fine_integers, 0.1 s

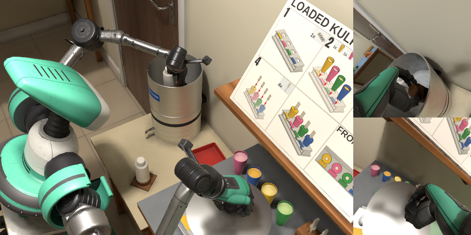R 456 -462 1024, 0 0 -100, 99 -16 0, 25, tips 16 26 124, 20 66 125, 4 66 125, -12 61 122, -28 63 109. L 636 131 893, 0 0 -100, -46 -89 0, 31, tips 14 -23 124, 24 -69 125, 6 -69 125, -10 -42 56, -22 -41 51. Base. Camera 113 -866 1887, 31 61 -73, 88 -47 -2
45582,-46184,102380,23919,20348,83,2526,1583,2583,12401,2046,6586,12511,409,6631,12492,-1239,6094,12181,-2798,6290,10933,63644,13133,89287,-30510,7410,46,3084,1440,-2322,12400,2369,-6909,12489,607,-6903,12484,-1002,-4173,5602,-2194,-4145,5106,0,0,0

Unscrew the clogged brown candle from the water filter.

45563,-46075,102512,23905,20336,70,997,1756,5041,11590,2025,5264,12107,442,5538,12028,-1240,6089,12183,-2792,6287,10934,63609,13254,89353,-27797,14664,83,2633,1240,-2640,12319,2362,-6730,12492,611,-6874,12478,-1016,-4168,5583,-2158,-4144,5108,-10,0,-1
